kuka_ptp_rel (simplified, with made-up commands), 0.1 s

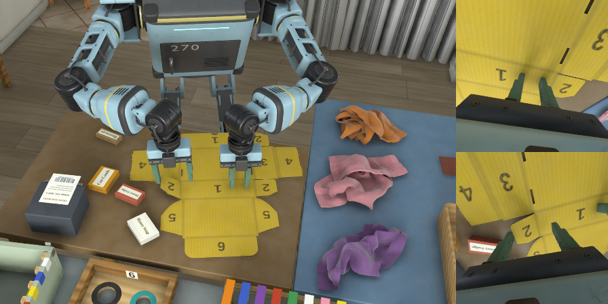R joints 108 24 -73 83 76 -94 60, 587 -113 48, 5 7 -100, 7 99 7, 78. L joints 107 17 -77 79 68 -92 56, 598 68 16, 14 -1 -99, 6 100 0, 30. Torso joints 344. Camera 1501 -100 1033, -71 10 -70, 12 99 2

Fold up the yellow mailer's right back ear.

R: PTP_REL {A1 -0.04, A2 -0.23, A3 1.17, A4 -0.22, A5 0.92, A6 0.57, A7 0.02}
R: GRIP(64.5)
L: PTP_REL {A1 -0.01, A2 -0.03, A3 0.00, A4 -0.12, A5 0.01, A6 0.03, A7 -0.08}
L: GRIP(30.1)
